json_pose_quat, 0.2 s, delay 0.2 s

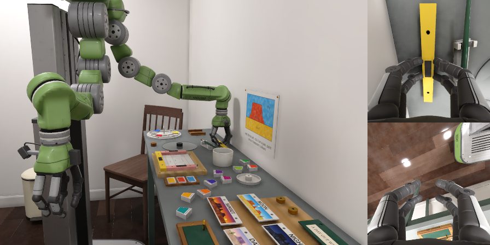R 116 -596 96, 0 0 -100, 18 98 0, 30, tips 18 -23 147, 18 22 146, -18 23 147, -18 -23 147. L 600 214 17, 0 0 -100, -99 -17 0, 16, tips 19 14 144, 18 -18 145, -18 -17 146, -18 15 144. Base. Camera 381 -1184 413, 2 98 -20, 100 -2 1
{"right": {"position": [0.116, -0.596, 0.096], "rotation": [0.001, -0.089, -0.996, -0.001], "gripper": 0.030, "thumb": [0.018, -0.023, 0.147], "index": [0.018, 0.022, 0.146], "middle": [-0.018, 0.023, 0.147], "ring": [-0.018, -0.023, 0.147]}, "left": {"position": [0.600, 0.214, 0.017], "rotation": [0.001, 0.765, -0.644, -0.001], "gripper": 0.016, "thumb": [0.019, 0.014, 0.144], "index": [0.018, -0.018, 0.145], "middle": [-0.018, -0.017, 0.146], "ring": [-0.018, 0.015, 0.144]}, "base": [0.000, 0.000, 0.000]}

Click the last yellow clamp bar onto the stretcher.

{"right": {"gripper": 0.029, "middle": [-0.018, 0.022, 0.146], "ring": [-0.018, -0.023, 0.146]}, "left": {"position": [0.591, 0.197, 0.066], "gripper": 0.001, "thumb": [0.019, -0.027, 0.113], "index": [0.018, 0.038, 0.094], "middle": [-0.018, 0.040, 0.091], "ring": [-0.018, -0.039, 0.095]}}
